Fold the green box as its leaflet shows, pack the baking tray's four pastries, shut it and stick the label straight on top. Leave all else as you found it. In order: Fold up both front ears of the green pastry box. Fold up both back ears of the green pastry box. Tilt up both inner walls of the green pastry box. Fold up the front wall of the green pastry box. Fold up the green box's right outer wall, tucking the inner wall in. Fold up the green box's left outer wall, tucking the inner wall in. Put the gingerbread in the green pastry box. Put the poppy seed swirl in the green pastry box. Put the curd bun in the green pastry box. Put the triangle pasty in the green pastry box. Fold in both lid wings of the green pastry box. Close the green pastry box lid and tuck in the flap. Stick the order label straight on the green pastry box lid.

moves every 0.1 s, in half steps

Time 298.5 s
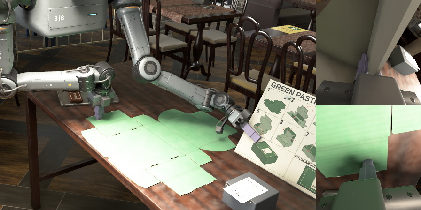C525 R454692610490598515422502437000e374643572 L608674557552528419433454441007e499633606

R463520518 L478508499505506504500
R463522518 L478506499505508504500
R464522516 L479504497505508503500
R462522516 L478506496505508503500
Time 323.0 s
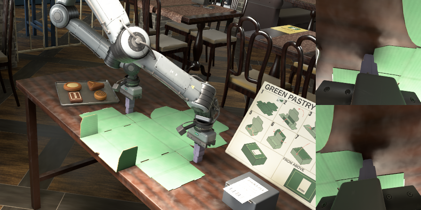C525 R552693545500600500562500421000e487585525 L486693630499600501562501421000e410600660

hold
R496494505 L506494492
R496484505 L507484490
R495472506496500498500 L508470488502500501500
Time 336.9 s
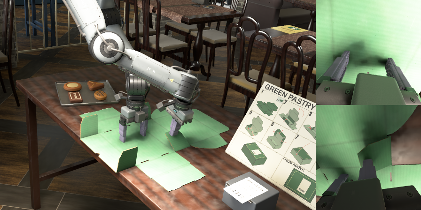C525 R531681572490598518561520423000e469590533 L492692576500600500421500438084e457599648

R505432469508502482500
R504438462511502472500
R499450464510500474500
R500464476508500482500 L500510500
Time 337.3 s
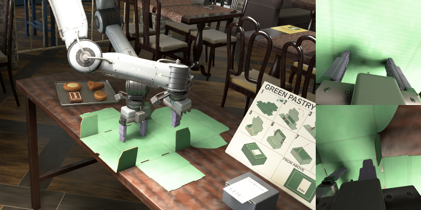C525 R531668565508597524563514424000e455595523 L492692576500600500421500438084e457599649

R501482487505500489500 L500492500
R500494496 L500472500
L501456503
L501454503
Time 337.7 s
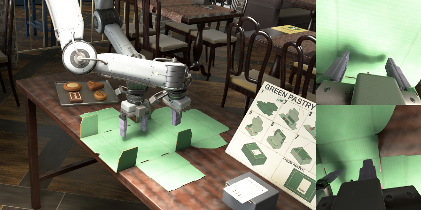C525 R531666564511596526564513424000e451596521 L493685576500600500421500438084e455599651

L500472500
L500492500
hold
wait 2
R500502500
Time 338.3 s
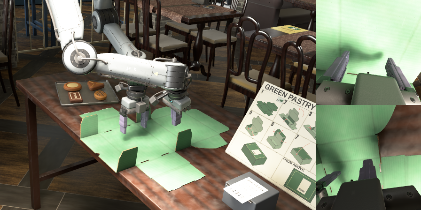C525 R531667564511596526564513424000e451596521 L493683576500600500421500438084e454600652

R499504502 L499502497
hold
hold
hold
R504504486499500502500 L484500517500486500491
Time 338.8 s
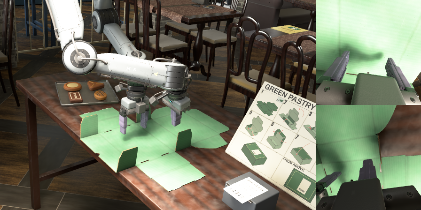C525 R531667564511596526564513424000e451596521 L492683576500600500421500438084e454600651

R508508468497500503500 L467500538500470500476
R509514451494500504500 L453500555500456500500
R513516438492500503500 L447498564500448500461
R518518427490502502500 L444498565500446500500
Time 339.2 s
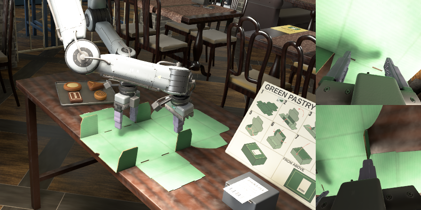C525 R533670554508597522563512424000e454594517 L483683587500600500445500417070e443601663

R517518424489502504500 L444498565500444500462
R517518424489500504500 L443498566500444500500
R517518424489500504500 L445500567502444501479
R517520424489500504500 L443500566502444501500
